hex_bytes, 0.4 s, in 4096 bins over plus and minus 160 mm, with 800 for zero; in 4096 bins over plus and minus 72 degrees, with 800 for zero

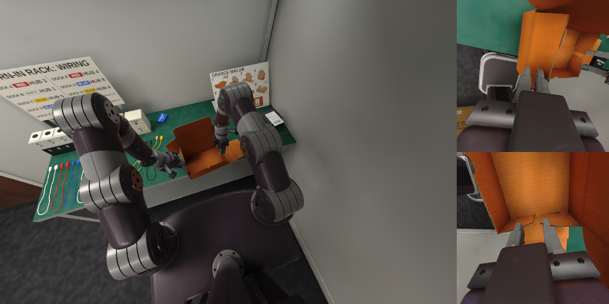R -45 779 470, -6 99 -13, -46 9 89, 37. L -247 720 342, 32 91 28, 81 -41 42, 12. Base. Camera 1657, 0 86 50, 100 0 0

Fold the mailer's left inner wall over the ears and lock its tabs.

8008008008008008009768238D491F9327D6819AEE800800800
